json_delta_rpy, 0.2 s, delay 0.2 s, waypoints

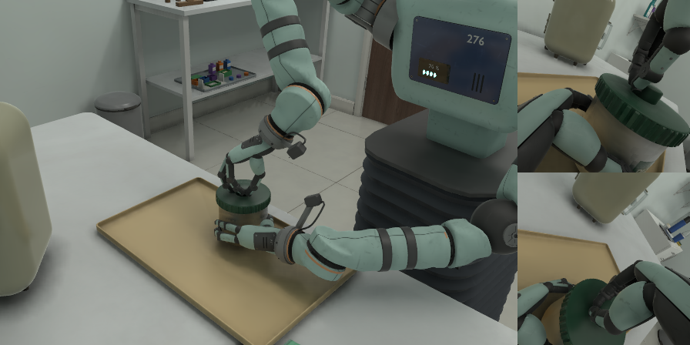R 489 -157 110, 0 0 -100, 64 -77 0, 9, tips 14 31 102, 16 41 100, 3 64 106. L 485 -159 36, -41 -86 -30, -90 43 0, 81, tips 14 11 103, 18 -89 104, 4 -87 105. Base. Camera 974 423 573, -58 -65 -49, -75 66 3

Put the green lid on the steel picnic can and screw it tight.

{"right": {"position": {"x": -1.1, "y": -1.5, "z": -1.4}, "rotation": {"roll": 0.2, "pitch": 0.5, "yaw": 5.0}, "grip": 0.48, "thumb": {"thumb_x": -1.0, "thumb_y": -19.6, "thumb_z": 2.1}, "index": {"index_x": -0.4, "index_y": 25.1, "index_z": 4.1}, "middle": {"middle_x": 0.0, "middle_y": 12.0, "middle_z": -0.4}}, "left": {"position": {"x": 1.6, "y": 1.6, "z": -1.0}, "rotation": {"roll": 0.2, "pitch": 0.1, "yaw": 0.3}, "grip": 0.89, "thumb": {"thumb_x": -1.4, "thumb_y": -38.5, "thumb_z": 0.8}, "index": {"index_x": -1.6, "index_y": 27.5, "index_z": 3.1}, "middle": {"middle_x": -0.3, "middle_y": 17.5, "middle_z": -0.1}}, "base": {"forward": -0.2, "left": -0.1, "turn_left": 0.0}}
